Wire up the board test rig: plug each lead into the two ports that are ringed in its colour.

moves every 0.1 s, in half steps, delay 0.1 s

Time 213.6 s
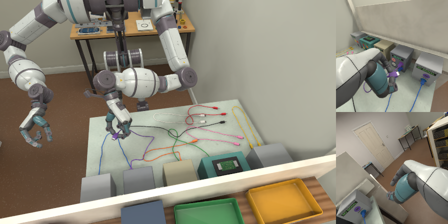C550 R366698365565544439432500427012t522535653i523580655m508555593e278661506 L448689368482589458408500540006t526461633i527426636m509444579e527678458

L474524479500484500500e472466460
L473522481498484499500t502480490i504519488e501420434
L475528476501480498500t502478489i505521487e497390416
L466536464503470499500e465388412
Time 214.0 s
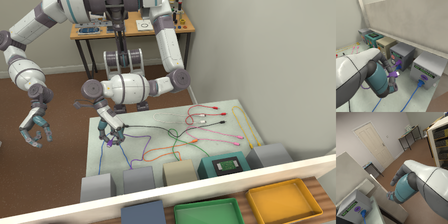C550 R366698366566544438432500427012t522535653i523580655m508555593e278661506 L442694363488589455404501527006t526461633i527426636m509444579e519672449

L457548456503464499500e425414425
L449548453502462501500e400444441
L452548450502462501500e388472462
L458546446500462500500e379484474
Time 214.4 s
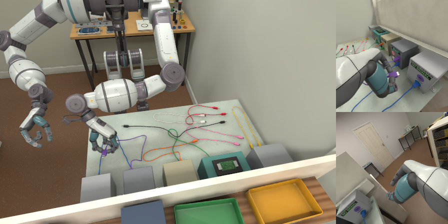C550 R366698365565544438432500427012t522535653i523580655m508555593e278661506 L435703355500589454400502504006t526461633i526426636m509444579e507654434

L467546445500466500500e382492484
L479542443500474500500e400494493
L489536449500484500500e424496497
L499526457
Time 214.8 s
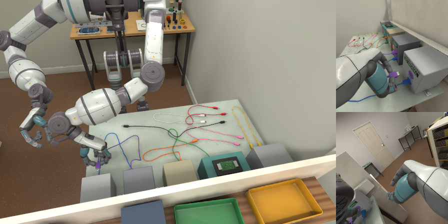C550 R366698365565544439432500427012t522535653i523580655m508555593e278661506 L428712344510589455402501480006t526461633i526426636m509444579e484652430

L504518472
L506508485
L502504494t502479490i505520487
Lt501483492i503517490m500500499
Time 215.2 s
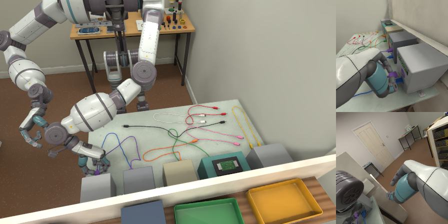C550 R366698365566544439432500427012t522535653i523580655m508555593e278661506 L429716337512589456403502477006t526461633i526426636m509444579e477651430

Lt501487495i503513493m500499498
Lt500490496i502511494
Lt501490496m500500499
Lm500501501
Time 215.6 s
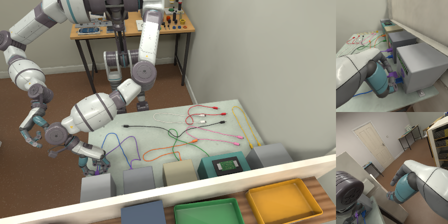C550 R366698365566544439432500427012t522535653i523580655m508555593e278661506 L428716337512589455403502477006t525462633i527426636m509443577e477651430

L500498496500502500500
L498498493499504497500
L500496489
L497498490499504497500
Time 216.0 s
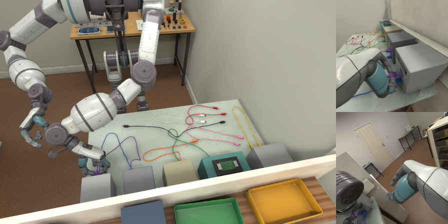C550 R366698365566544439432500427012t522535653i523580655m508555593e278661506 L428716336512588455402503479006t525462633i527426636m509444578e477651430

L500496489
L499500491
L503500493
L500500494
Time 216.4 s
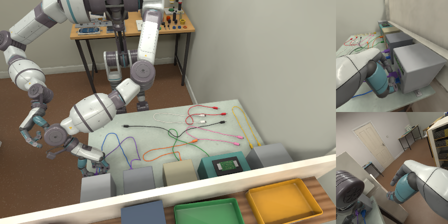C550 R366698365566544439432500427012t522535653i523580655m508555593e278661506 L428716334512588455402503480006t525462633i527426636m509444578e475650430

L501500492t501488495i502513493m500500501
L501500492t502485494i503515492
Lt502483493i503517490
Lt503481492i504519489
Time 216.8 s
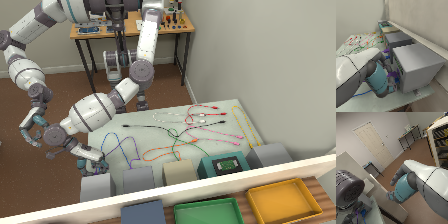C550 R366698366566544439432500427012t522535653i523580655m508555593e278661506 L428716334512588454402503480006t525461633i527426636m509444579e475650430

Lt503479490i505520487
Lt503478490i505521487
hold
L501502496
L502502501
L502500505
L500496504502500501500
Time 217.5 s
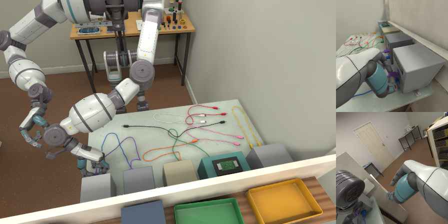C550 R366698366566544439432500427012t522535653i523580655m508555593e278661506 L428716334512588454402503480006t525461633i526426636m509444579e475650430

L499494502t503481492i504519489m500500499
L499494497t502485494i503515491m500499498
L501498496t502490496i502511494
L500500494
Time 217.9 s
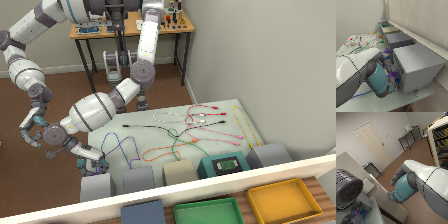C550 R366698365566544439432500427012t522535653i523580655m508555593e278661506 L428715334512588455402503480006t525461634i527426636m509444578e476650430

L501500492m500500501
L500500494
Lt502488495i503513492m500501501
Lt502486494i503515491
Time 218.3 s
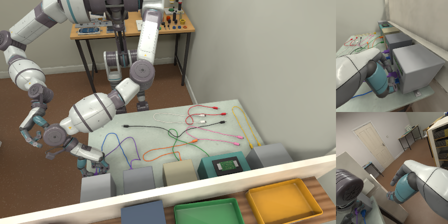C550 R366698366566544439432500427012t522535653i523580655m508555593e278661506 L428715334512588455402503480006t525461633i526426636m509443578e475650430

Lt503484493i504517490
Lt503482492i504519489
Lt503480491i504521488
L500500496t503479490i502522486
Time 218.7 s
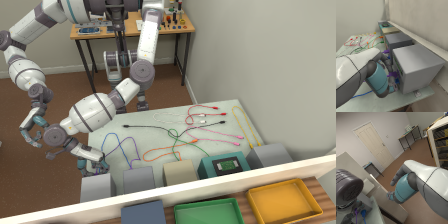C550 R366698366566544439432500427012t522535653i523580655m508555593e278661506 L428715334512588455402503480005t525461633i529426636m509444578e475650430

hold
hold
L501502492t503478489
L500502487t503477489i504523485
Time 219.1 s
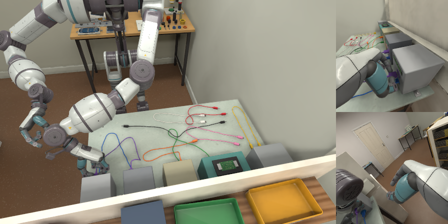C550 R366698366566544439432500427012t522535653i523580655m508555593e278661506 L428715333512588455402503480005t525461633i527425636m509444578e475650430

L499502485
L501502485
L502502484
L502502484
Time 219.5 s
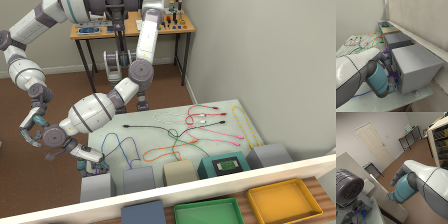C550 R366697366566544438432500427012t522535653i523580655m508555593e278661506 L428715332512588455402503480005t525461633i527425636m509444578e473649430

L501502485
L501502485
Lt503477488i505523486
L502502484
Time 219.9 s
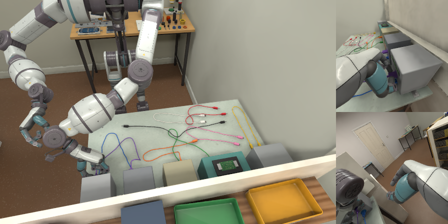C550 R366697366566544438432500427012t522535653i523580655m508555593e278661506 L429715331512588455402503480005t524461633i527425636m509444578e473649429

hold
hold
hold
L501500492503502499500
L500500494
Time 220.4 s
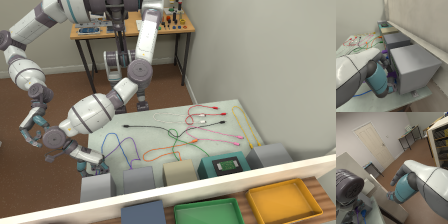C550 R366697366566544438432500427012t522535653i523580655m508555593e278661506 L429715331512588455402503480005t523460633i526425636m509444578e472649429

L501500496
L501500498
L500500500
Lt503482492i504518490
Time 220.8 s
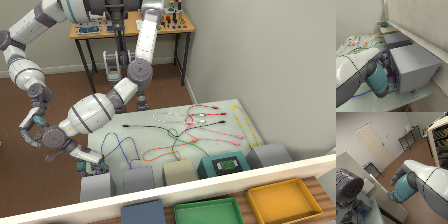C550 R366698365566544439432500427012t522535653i523580655m508555593e278661506 L429715331512589455402503480005t523461633i526425636m509444578e473649429

Lt501494497i501507497
Lt499500500i499500500
Lt499501500i498499500
Lt500501500
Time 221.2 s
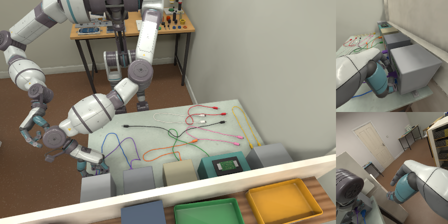C550 R366698366566544439432500427012t522535653i523580655m508555593e278661506 L429715331512589455402504480006t523461633i527425636m509444578e473649429

Lt501501500i500499500
Lt501503500i500497500
Lt501507501i499492499m500501504
Lt501507500m500502508
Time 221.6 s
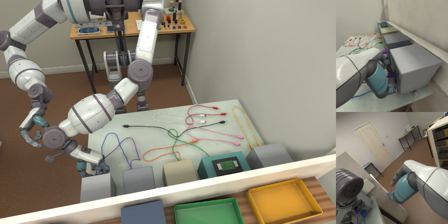C550 R366698365566544439432500427012t522535653i523580655m508555593e278661506 L429715331512589456402504481010t523464633i526422636m509444578e473649429

Lt500503500i499496499m500501510
Lt500499500i500500499m500501509
Lm500500507
Lt500498500i500501500
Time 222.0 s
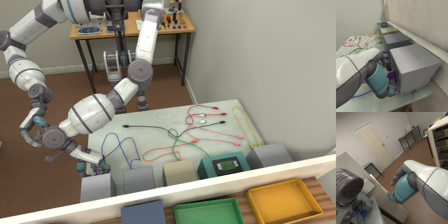C550 R366698365566544439432500427012t522535653i523580655m508555593e278661506 L429715331512589456402504481016t524468634i526416635m509446589e473649429

hold
hold
L497480514t500498500i500503500m500500501e519492494
L496462528t501499499e537490492
L495450541500510500500t501492497i501509497m500500498e562490493
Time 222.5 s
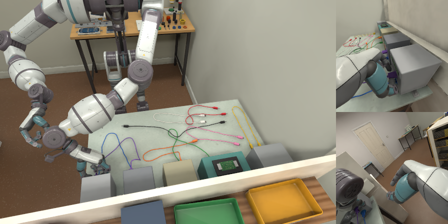C550 R366698365566544439432500427012t522535653i523580655m508555593e278661506 L428714332512589456402504481014t524466633i526417635m509446592e474649429

L498456551502522501500t500499500i500501500m500499500
L508468559501532503500t500497499i500504499m500500499
L517488564501536503500t500502501i500497501m500500502
L524504567502540501500t500501501i500498501e614506515
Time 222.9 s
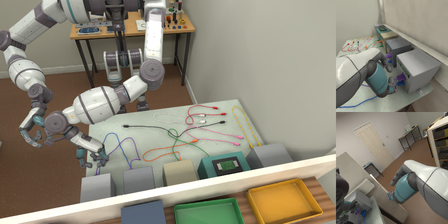C550 R366698365566544439432500427012t522535653i523580655m508555593e278661506 L427705341506589454400503493008t524463632i526422634m509446592e489648428

L524510567502540501500e609500517
L527510566502540501500e605498522
L525514565502540501500e601498527
L527514564502540501500e598494528
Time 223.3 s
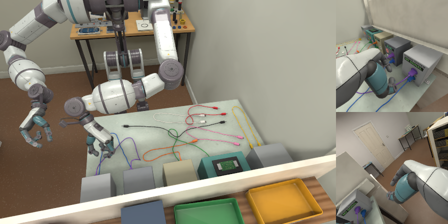C550 R366698365566544439432500427012t522535653i523580655m508555593e278661506 L432706354493589454402503521009t524463633i526420635m509446593e511649432

L528516562503540503500e598490530
L528516562503540503500e594488533
L526514561501542503500e591484536
L526514561502542501500e588484539
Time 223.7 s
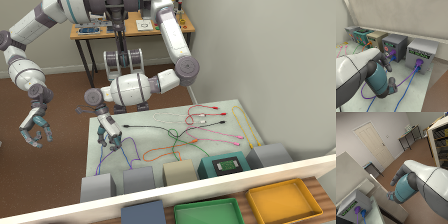C550 R366698365566544439432500427012t522535653i523580655m508555593e278661506 L436709367480589459412502547009t524463633i526420635m509446593e530647438

L526516561502540501500e585482540
L526516561501540503500e582480543
L524514560501540503500e581478545
L525514558503540503500e578476548
